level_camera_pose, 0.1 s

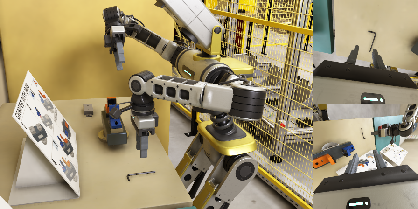R -120 313 1220, 21 70 -68, 20 -71 -68, 44. L -31 504 938, 0 100 0, -27 0 96, 40. Base. Camera 611, 1 36 93, 100 -3 0
R470578555521570432520429432044 L492626485500600500473500596040 B500500500

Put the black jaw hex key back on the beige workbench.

done
